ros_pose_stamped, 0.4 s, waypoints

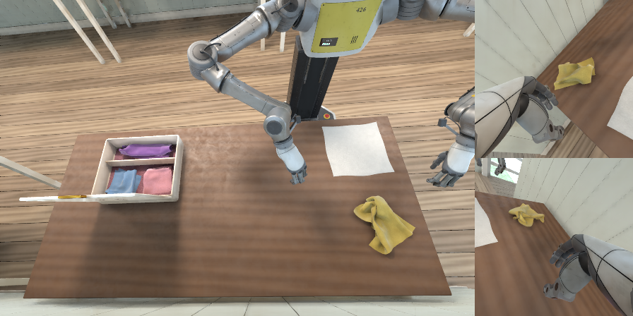R 646 -236 155, 0 0 -100, 87 49 0, 44, tips 14 21 134, 25 81 136, 7 82 135, -11 82 132. L 672 283 122, 0 0 -100, -93 36 0, 44, tips 14 -21 134, 25 -81 135, 6 -81 135, -11 -82 132. Base. Camera 996 -382 999, -44 -7 -89, 2 100 -9
right_pose: {position: {x: 0.6463, y: -0.2362, z: 0.1553}, orientation: {x: -0.506, y: -0.862, z: 0.002, w: 0.000}}
right_gripper: {position: 0.0444}
right_thumb: {thumb_x: 0.0137, thumb_y: 0.0208, thumb_z: 0.1338}
right_index: {index_x: 0.0247, index_y: 0.0810, index_z: 0.1356}
right_middle: {middle_x: 0.0066, middle_y: 0.0817, middle_z: 0.1351}
right_ring: {ring_x: -0.0114, ring_y: 0.0821, ring_z: 0.1318}
left_pose: {position: {x: 0.6716, y: 0.2829, z: 0.1217}, orientation: {x: 0.565, y: -0.825, z: 0.002, w: 0.000}}
left_gripper: {position: 0.0438}
left_thumb: {thumb_x: 0.0137, thumb_y: -0.0207, thumb_z: 0.1341}
left_index: {index_x: 0.0251, index_y: -0.0807, index_z: 0.1353}
left_middle: {middle_x: 0.0062, middle_y: -0.0807, middle_z: 0.1354}
left_ring: {ring_x: -0.0113, ring_y: -0.0817, ring_z: 0.1318}
base: {forward: 0.0000, left: 0.0000, turn_left: 0.000}

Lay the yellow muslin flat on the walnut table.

right_pose: {position: {x: 0.6979, y: -0.1132, z: 0.1386}, orientation: {x: -0.593, y: -0.805, z: -0.001, w: 0.000}}
right_gripper: {position: 0.0388}
right_thumb: {thumb_x: 0.0134, thumb_y: 0.0220, thumb_z: 0.1336}
right_index: {index_x: 0.0247, index_y: 0.0792, index_z: 0.1351}
right_middle: {middle_x: 0.0066, middle_y: 0.0793, middle_z: 0.1351}
right_ring: {ring_x: -0.0113, ring_y: 0.0796, ring_z: 0.1318}
left_pose: {position: {x: 0.7075, y: 0.3179, z: 0.1250}, orientation: {x: 0.588, y: -0.809, z: 0.000, w: -0.003}}
left_gripper: {position: 0.0419}
left_thumb: {thumb_x: 0.0137, thumb_y: -0.0217, thumb_z: 0.1341}
left_index: {index_x: 0.0251, index_y: -0.0797, index_z: 0.1355}
left_middle: {middle_x: 0.0061, middle_y: -0.0792, middle_z: 0.1351}
left_ring: {ring_x: -0.0113, ring_y: -0.0792, ring_z: 0.1318}
